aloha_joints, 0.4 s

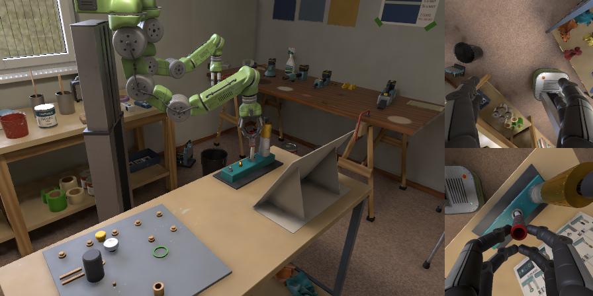R joints -4 8 37 76 117 151 124, 558 -163 189, 12 -1 -99, 99 -3 12, 20, tips 19 -18 147, 18 19 146, -18 5 143, -18 -8 143. L joints 38 -11 77 52 107 163 159, 416 457 232, 0 0 -100, 0 -100 0, 126, tips 18 74 147, 18 -74 147, -18 -74 147, -18 74 147. Torso joints 809. Base. Camera 360 -1446 751, 5 90 -44, 100 -4 2
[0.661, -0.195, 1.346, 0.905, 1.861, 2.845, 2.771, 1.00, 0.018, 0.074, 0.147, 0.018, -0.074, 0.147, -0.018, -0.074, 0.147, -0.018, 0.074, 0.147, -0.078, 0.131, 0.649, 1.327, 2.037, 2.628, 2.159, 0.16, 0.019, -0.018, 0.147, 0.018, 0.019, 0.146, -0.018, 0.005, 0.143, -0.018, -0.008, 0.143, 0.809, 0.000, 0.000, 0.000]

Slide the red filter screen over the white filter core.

[0.660, -0.194, 1.345, 0.905, 1.861, 2.845, 2.771, 1.00, 0.018, 0.074, 0.147, 0.018, -0.074, 0.147, -0.018, -0.074, 0.147, -0.018, 0.074, 0.147, -0.077, 0.152, 0.622, 1.323, 2.057, 2.605, 2.178, 0.04, 0.019, -0.008, 0.144, 0.019, 0.007, 0.142, -0.018, 0.004, 0.142, -0.018, -0.007, 0.142, 0.809, 0.000, 0.000, 0.000]
